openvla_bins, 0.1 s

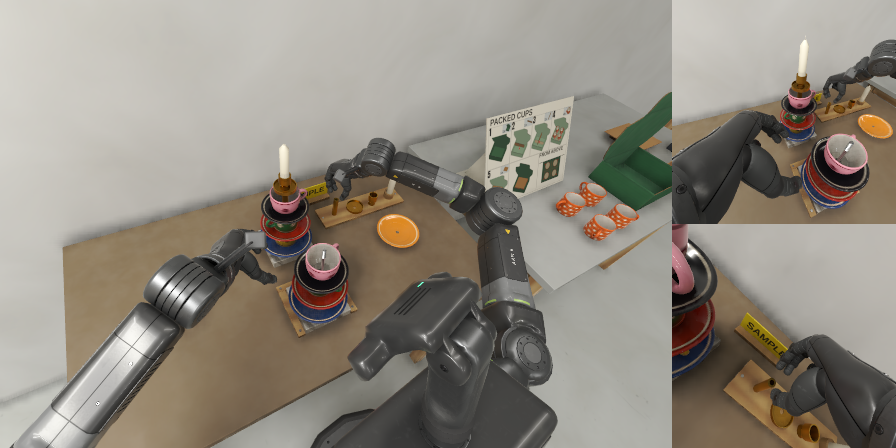R 5 -94 975, -10 64 76, -62 -64 46, 28, tips 15 26 124, 24 68 125, 7 68 125, -10 40 66, -21 39 60. L -135 72 624, 43 37 82, 42 72 -55, 60, tips 15 -9 124, 24 -84 126, 7 -84 125, -10 -41 66, -21 -39 59. Base. Camera 786, 10 -64 -76

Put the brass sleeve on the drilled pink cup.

127 131 131 128 128 128 75 128 128 128 128 128 128 128 128 128 128 128 128 128 128 128 128 128 128 128 128 128 159 128 128 128 128 128 128 128 128 128 128 128 128 128 128 128 128 128 128
